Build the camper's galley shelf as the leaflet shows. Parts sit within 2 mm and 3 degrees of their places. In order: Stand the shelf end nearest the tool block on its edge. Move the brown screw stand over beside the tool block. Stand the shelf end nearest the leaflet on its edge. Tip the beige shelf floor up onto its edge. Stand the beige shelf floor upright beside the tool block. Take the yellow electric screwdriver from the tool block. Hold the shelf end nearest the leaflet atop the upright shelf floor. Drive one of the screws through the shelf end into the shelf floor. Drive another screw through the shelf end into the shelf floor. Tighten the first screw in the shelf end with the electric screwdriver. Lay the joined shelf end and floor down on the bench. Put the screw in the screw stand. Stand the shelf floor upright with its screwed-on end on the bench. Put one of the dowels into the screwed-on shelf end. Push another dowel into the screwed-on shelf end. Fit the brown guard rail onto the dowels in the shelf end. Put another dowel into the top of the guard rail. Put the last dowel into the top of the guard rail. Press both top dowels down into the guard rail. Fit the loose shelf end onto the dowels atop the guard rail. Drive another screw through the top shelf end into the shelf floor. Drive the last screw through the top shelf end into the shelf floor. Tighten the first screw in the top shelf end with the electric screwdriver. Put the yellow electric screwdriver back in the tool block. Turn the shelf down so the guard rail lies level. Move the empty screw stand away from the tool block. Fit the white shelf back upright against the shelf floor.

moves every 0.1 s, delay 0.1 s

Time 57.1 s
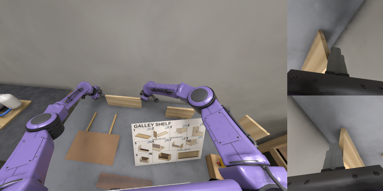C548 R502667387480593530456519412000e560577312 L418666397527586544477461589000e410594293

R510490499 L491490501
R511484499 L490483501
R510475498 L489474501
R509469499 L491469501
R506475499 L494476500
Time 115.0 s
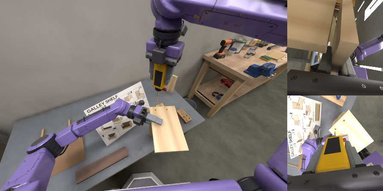C548 R517560323500600501586500449046e587519278 L524610304591500458500400500019e404615279

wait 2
L500499500
hold
L500500500
L500501500500499500500
L500502500
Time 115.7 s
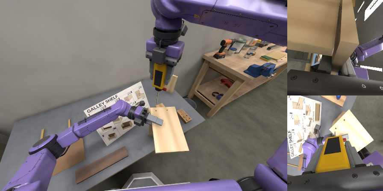C548 R517560323500600501586500449046e587519278 L524611304591500458500400500019e405616279

L500503500
hold
hold
hold
R501507499
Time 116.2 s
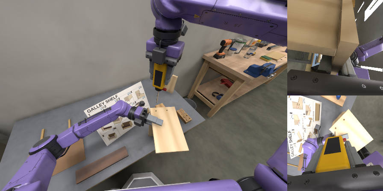C548 R517560323500600501586500449046e587519278 L524612304591500459500400499019e405616279

R501515499
R502519498
R502517499
R501514499
R500512499
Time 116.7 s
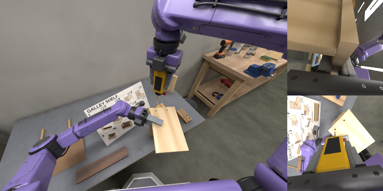C548 R518567322500600501586500449046e589521279 L524612304591500459500400499019e405616279

R500513499
R500513500
R500510500
hold
hold
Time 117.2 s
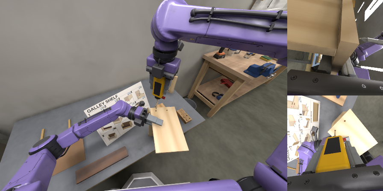C548 R518572322500600501586500449046e591522281 L524612304591500459500400499019e405616279

hold
hold
L500500500499500500500
R501499500
hold
R501499501
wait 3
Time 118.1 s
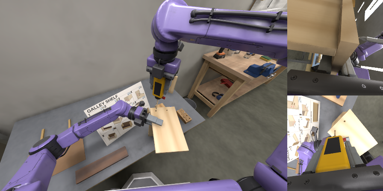C548 R518572322500600501586500449046e591522281 L524612304591500459500400499019e405616279

hold
R500502499
R500505499
R500508499
R500508500
R500506500
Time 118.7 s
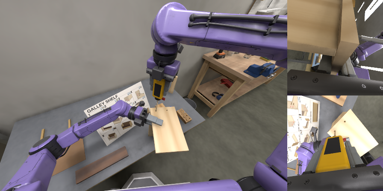C548 R518574322500600501586500449046e591523281 L524612304591500459500400499019e405616279

hold
R500501500
hold
R500500500
hold
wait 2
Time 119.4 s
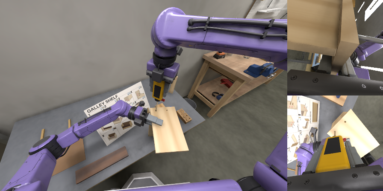C548 R518576322500600501586500449046e592523282 L524612304591500459500400499019e405616279

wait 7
R500486499
R503475502
R517475513500498500500
R534485527500495500500e516510503
R548495537500494500500
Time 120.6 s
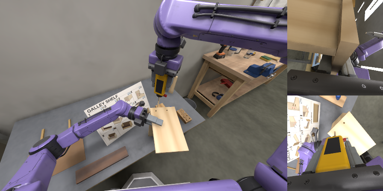C548 R521570325500600501586500450046e592522280 L524612304591500459500400499019e406616279

R553500542500493500500
R553505542500493500500
R551510539500493499500
R547521536500493499500
R542532533500493499500
